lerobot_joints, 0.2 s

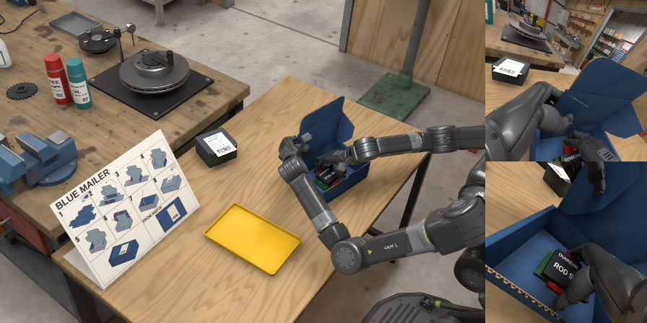R joints 54 11 -66 88 16 -84 65, 536 9 815, 3 0 -100, 100 -3 3, 96, tips 15 -12 123, 21 105 124, 4 107 125, -12 107 122, -28 105 102. L joints 44 21 -22 79 74 -54 29, 615 71 960, -4 -88 -46, -100 7 -3, 3, tips 15 -37 122, 25 -54 124, 5 -56 123, -12 -58 120, -28 -87 109. Torso joints 282. Base. Camera -117 1184 2093, 50 -54 -68, -74 -67 0
{"right_j1.pos": 54.4, "right_j2.pos": 11.0, "right_j3.pos": -66.3, "right_j4.pos": 87.7, "right_j5.pos": 15.9, "right_j6.pos": -84.3, "right_j7.pos": 65.2, "right_grip.pos": 100, "right_thumb_x.pos": 15.0, "right_thumb_y.pos": -12.5, "right_thumb_z.pos": 122.7, "right_index_x.pos": 20.8, "right_index_y.pos": 105.2, "right_index_z.pos": 124.4, "right_middle_x.pos": 3.7, "right_middle_y.pos": 107.5, "right_middle_z.pos": 125.4, "right_ring_x.pos": -12.5, "right_ring_y.pos": 106.7, "right_ring_z.pos": 121.7, "right_little_x.pos": -28.1, "right_little_y.pos": 104.6, "right_little_z.pos": 102.1, "left_j1.pos": 44.2, "left_j2.pos": 20.8, "left_j3.pos": -22.4, "left_j4.pos": 78.6, "left_j5.pos": 74.1, "left_j6.pos": -54.4, "left_j7.pos": 29.5, "left_grip.pos": 3, "left_thumb_x.pos": 14.9, "left_thumb_y.pos": -37.1, "left_thumb_z.pos": 122.1, "left_index_x.pos": 24.6, "left_index_y.pos": -53.9, "left_index_z.pos": 124.5, "left_middle_x.pos": 4.6, "left_middle_y.pos": -56.2, "left_middle_z.pos": 122.7, "left_ring_x.pos": -11.5, "left_ring_y.pos": -57.7, "left_ring_z.pos": 120.2, "left_little_x.pos": -27.8, "left_little_y.pos": -87.3, "left_little_z.pos": 109.4, "t1.pos": 282.1, "forward.pos": 0.0, "left.pos": 0.0, "turn_left.pos": 0.0}

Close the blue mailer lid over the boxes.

{"right_j1.pos": 54.2, "right_j2.pos": 10.9, "right_j3.pos": -66.2, "right_j4.pos": 86.9, "right_j5.pos": 17.1, "right_j6.pos": -83.9, "right_j7.pos": 64.6, "right_grip.pos": 93, "right_thumb_x.pos": 15.1, "right_thumb_y.pos": -10.2, "right_thumb_z.pos": 123.4, "right_index_x.pos": 20.9, "right_index_y.pos": 106.4, "right_index_z.pos": 124.3, "right_middle_x.pos": 5.7, "right_middle_y.pos": 101.5, "right_middle_z.pos": 126.4, "right_ring_x.pos": -12.5, "right_ring_y.pos": 106.6, "right_ring_z.pos": 121.7, "right_little_x.pos": -28.1, "right_little_y.pos": 104.8, "right_little_z.pos": 102.3, "left_j1.pos": 43.6, "left_j2.pos": 21.2, "left_j3.pos": -22.2, "left_j4.pos": 79.6, "left_j5.pos": 73.7, "left_j6.pos": -54.1, "left_j7.pos": 30.2, "left_grip.pos": 0, "left_thumb_x.pos": 15.9, "left_thumb_y.pos": -46.1, "left_thumb_z.pos": 119.1, "left_index_x.pos": 21.6, "left_index_y.pos": -46.9, "left_index_z.pos": 121.5, "left_middle_x.pos": 4.6, "left_middle_y.pos": -54.2, "left_middle_z.pos": 121.7, "left_ring_x.pos": -11.4, "left_ring_y.pos": -55.8, "left_ring_z.pos": 119.4, "left_little_x.pos": -27.8, "left_little_y.pos": -86.3, "left_little_z.pos": 109.5, "t1.pos": 281.8, "forward.pos": -0.1, "left.pos": -0.1, "turn_left.pos": 0.0}
